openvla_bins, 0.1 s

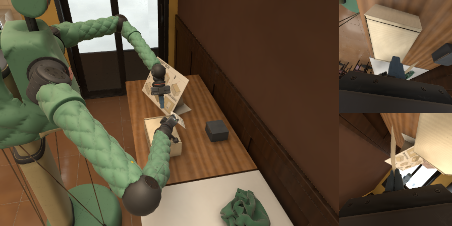R 17 23 1401, 24 -42 87, -63 62 47, 0. L -44 -40 1492, 10 98 14, 97 -13 20, 0. Base. Camera 1895, 1 -79 -61

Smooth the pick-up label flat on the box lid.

112 131 126 119 123 129 0 129 129 128 128 128 128 0 128 128 128
